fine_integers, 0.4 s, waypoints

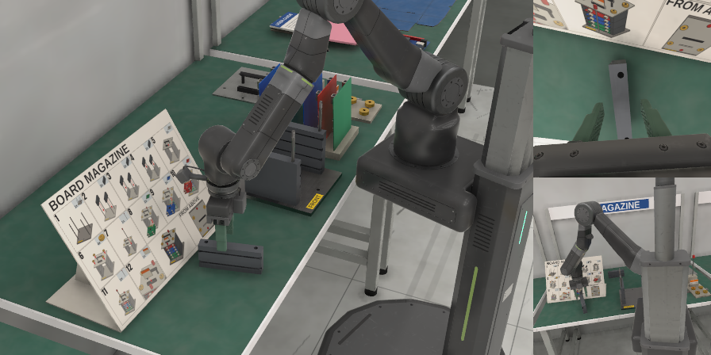R 240 505 882, 0 0 -100, 50 -87 0, 50. Base. Camera -678 1440 1906, 54 -63 -55, -76 -65 0
23993,50534,88206,-30346,-8047,31,5048,0,0,0

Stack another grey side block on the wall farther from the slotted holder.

24019,50582,84825,-30346,-8047,33,5048,7,4,-1
